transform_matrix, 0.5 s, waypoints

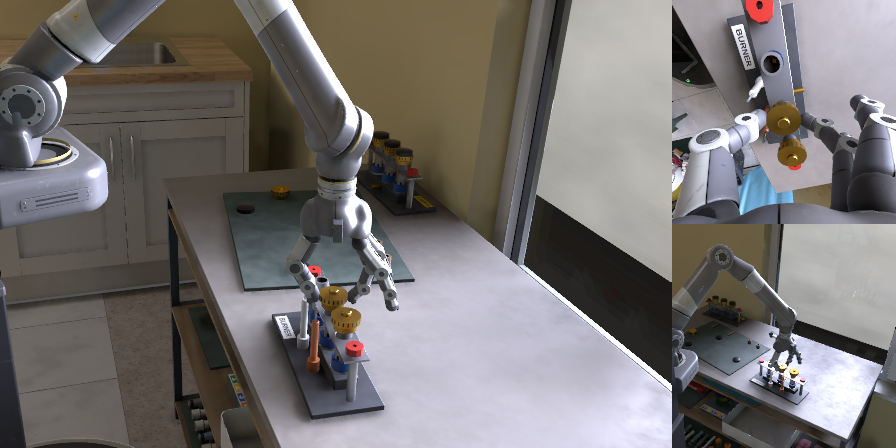R 397 -430 141, 3 -2 -100, 82 -57 3, 43, tips 0 -35 176, 30 95 176, 0 31 178, -30 94 176. Base. Camera -284 -1272 759, 57 71 -42, 80 -60 6
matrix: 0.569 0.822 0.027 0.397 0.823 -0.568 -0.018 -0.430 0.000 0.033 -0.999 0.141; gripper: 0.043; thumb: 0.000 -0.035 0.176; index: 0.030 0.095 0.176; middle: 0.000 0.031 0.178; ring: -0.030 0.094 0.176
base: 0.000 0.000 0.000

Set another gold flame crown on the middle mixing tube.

matrix: 0.569 0.822 0.028 0.397 0.823 -0.568 -0.019 -0.430 0.000 0.033 -0.999 0.139; gripper: 0.065; thumb: 0.000 -0.047 0.176; index: 0.030 0.110 0.167; middle: 0.000 0.044 0.178; ring: -0.030 0.108 0.169
